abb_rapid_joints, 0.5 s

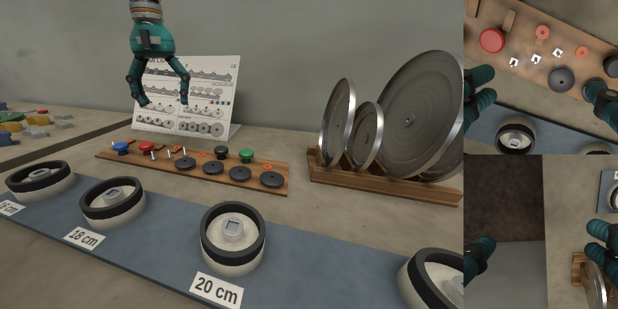R joints 99 114 -62 116 118 -105 -61, 308 -422 338, 0 1 -100, -1 100 1, 80, tips 0 -49 145, 12 48 147, -12 48 147. L joints 89 68 -71 82 -85 89 -36, 544 318 158, 0 0 -100, 35 -94 0, 80, tips 0 49 146, 12 -48 147, -12 -48 147. Torso joints 468. Base. Head 18 29. Camera 194 28 236, 83 27 -48, 31 -95 0
T_ROB_R: MoveAbsJ [99.1,114.5,-61.7,115.5,118.5,-105.1,-60.8], vmax, fine, tool0;
T_ROB_R: g_MoveTo 79.8;
T_ROB_R: Set_thumb [0.0,-49.2,145.4];
T_ROB_R: Set_index [11.5,47.7,146.8];
T_ROB_R: Set_middle [-11.5,47.7,146.8];
T_ROB_L: MoveAbsJ [89.1,68.1,-70.9,81.8,-85.0,88.6,-36.0], vmax, fine, tool0;
T_ROB_L: g_MoveTo 79.7;
T_ROB_L: Set_thumb [0.0,48.8,145.7];
T_ROB_L: Set_index [11.5,-48.0,147.0];
T_ROB_L: Set_middle [-11.5,-48.0,147.0];
Set_torso [467.7];
Set_base [0.0,0.0,0.0];
Set_head [18.1,28.9];

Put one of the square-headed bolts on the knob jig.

T_ROB_R: MoveAbsJ [99.1,114.4,-61.7,115.5,118.5,-105.1,-60.7], vmax, fine, tool0;
T_ROB_R: g_MoveTo 80.3;
T_ROB_R: Set_thumb [0.0,-49.3,145.4];
T_ROB_R: Set_index [11.5,48.4,146.8];
T_ROB_R: Set_middle [-11.5,48.4,146.8];
T_ROB_L: MoveAbsJ [88.6,69.8,-70.7,83.5,-84.8,88.3,-29.2], vmax, fine, tool0;
T_ROB_L: g_MoveTo 40.1;
T_ROB_L: Set_thumb [0.0,26.6,145.8];
T_ROB_L: Set_index [11.5,-27.2,147.0];
T_ROB_L: Set_middle [-11.5,-27.2,147.0];
Set_base [0.0,0.1,0.0];
Set_head [18.0,28.8];
